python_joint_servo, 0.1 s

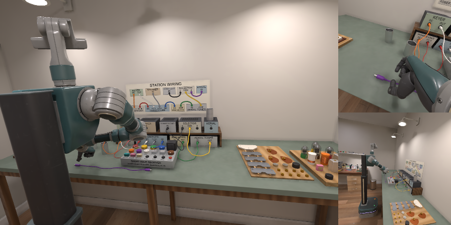R joints 55 -1 -104 102 8 -80 124, 356 268 55, 2 44 -90, 100 -1 2, 14, tips 17 26 107, 17 68 108, 6 43 74, -10 40 66, -21 39 60. Torso joints 772. Base. Camera -462 -488 529, 96 20 -21, 19 -98 -6
arm.servo_j([0.954, -0.024, -1.811, 1.784, 0.137, -1.403, 2.157])
arm.gripper.move(0.014)
arm.move_thumb(0.017, 0.026, 0.107)
arm.move_index(0.017, 0.068, 0.108)
arm.move_middle(0.006, 0.043, 0.074)
arm.move_ring(-0.010, 0.040, 0.066)
arm.move_little(-0.021, 0.039, 0.060)
torso.move(0.772)
base.move(0.000, 0.000, 0.000)

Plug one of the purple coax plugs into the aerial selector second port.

arm.servo_j([0.942, -0.033, -1.808, 1.763, 0.129, -1.396, 2.152])
arm.move_middle(0.006, 0.044, 0.074)
arm.move_ring(-0.010, 0.040, 0.065)
